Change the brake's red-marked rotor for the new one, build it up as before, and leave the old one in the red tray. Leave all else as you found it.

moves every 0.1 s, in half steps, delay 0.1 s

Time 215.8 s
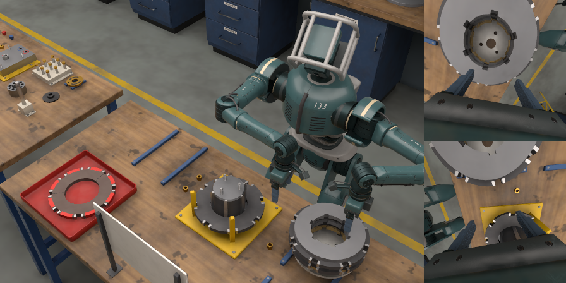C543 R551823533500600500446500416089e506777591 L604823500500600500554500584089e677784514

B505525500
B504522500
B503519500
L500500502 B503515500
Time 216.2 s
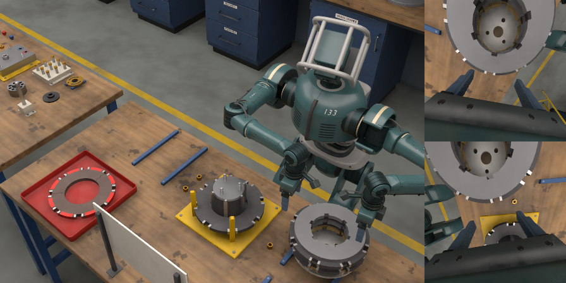C543 R557823524500600500446500416089e512777583 L611823491500600500554500584089e683784506

B502512500
B502508500
B501504500
hold
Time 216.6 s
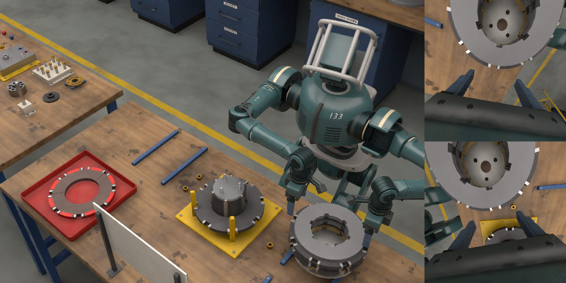C543 R560823520500600500446500416089e514777580 L614823487500600500554500584089e686785503

hold
hold
hold
R500524502500498500500 L498524500500498500500
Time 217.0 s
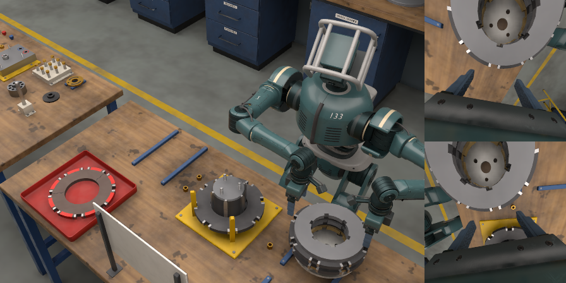C543 R560823520500600500446500416089e514777580 L614823488500600500554500584089e686785503

R498552504 L496548500
R498572502502498500500 L498568500500498500500
R500576500 L496576500
R510556497500498500500 L490556505
